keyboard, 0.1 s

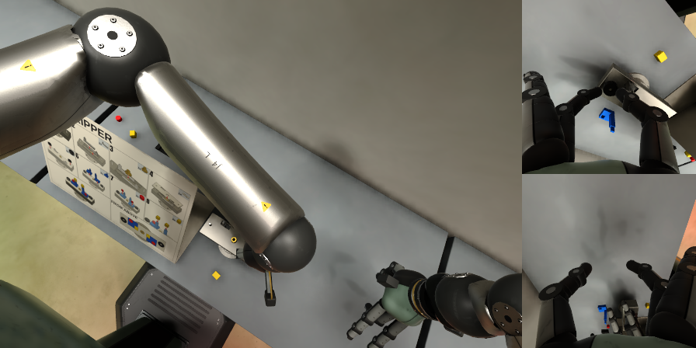R 319 576 -39, 0 100 -1, -52 0 -85, 52, tips 0 -35 145, 23 103 129, 0 34 147, -23 103 129. L 71 633 40, 0 100 0, -100 0 0, 20, tips 0 19 145, 23 -96 135, 0 -18 146, -23 -102 129. Base. Camera 1582, 11 93 36, 99 -11 0

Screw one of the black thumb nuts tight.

R> x1 L> d1 f2 q6
